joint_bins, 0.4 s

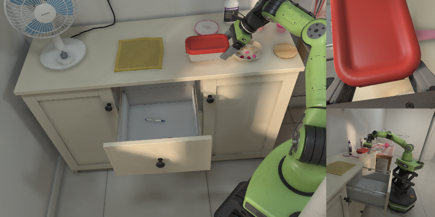R joints -117 -64 -115 62 33 53 77, 519 -254 290, 48 39 -79, 68 -73 5, 77. Torso joints 84. Camera -32 565 1139, 48 -40 -78, -72 -69 -9

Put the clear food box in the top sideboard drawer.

122 130 158 175 138 83 158 181 128
